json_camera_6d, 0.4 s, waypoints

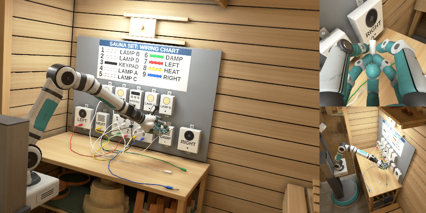R 22 136 1745, 77 46 45, -28 87 -41, 18, tips 0 -24 147, 24 -8 147, 5 3 145, 13 -17 93, -5 -4 145. Base. Camera 609, 11 -98 -17
{"arm": {"position": [0.022, 0.136, 1.745], "rotation": [0.580, -0.185, -0.793, -0.278, 0.871, -0.406], "gripper": 0.018, "thumb": [0.000, -0.024, 0.147], "index": [0.024, -0.008, 0.147], "middle": [0.005, 0.003, 0.145], "ring": [0.013, -0.017, 0.093], "little": [-0.005, -0.004, 0.145]}, "base": [0.000, 0.000, 0.000]}

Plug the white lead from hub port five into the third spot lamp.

{"arm": {"position": [-0.029, 0.079, 1.744], "rotation": [0.854, -0.193, -0.483, -0.060, 0.886, -0.460], "gripper": 0.017, "thumb": [0.000, -0.025, 0.147], "index": [0.024, -0.008, 0.147], "middle": [-0.003, -0.004, 0.138], "ring": [0.013, -0.017, 0.094], "little": [0.003, 0.001, 0.139]}, "base": [0.000, 0.000, 0.000]}
